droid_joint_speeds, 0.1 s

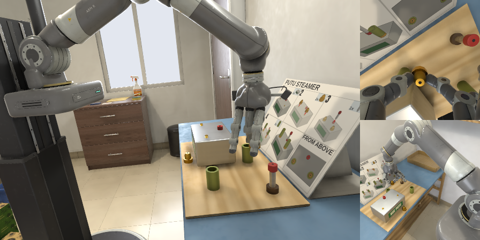R joints -4 57 -9 74 -6 58 94, 730 -22 921, 1 0 -100, -45 -89 0, 20, tips 0 -23 176, 30 110 168, 0 20 178, -30 107 170. Torso joints 860. Base. Camera 612 -682 1179, -16 95 -26, 98 14 -11

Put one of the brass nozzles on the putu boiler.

[0.31, -0.22, 0.56, 0.25, -0.59, -0.06, -1.70, 0.97, 0.000, 0.000, 0.000, 0.000, -0.040, 0.024, 0.000, 0.000, 0.000, 0.000, -0.011, 0.007, -0.002, 0.000, 0.000, 0.00]
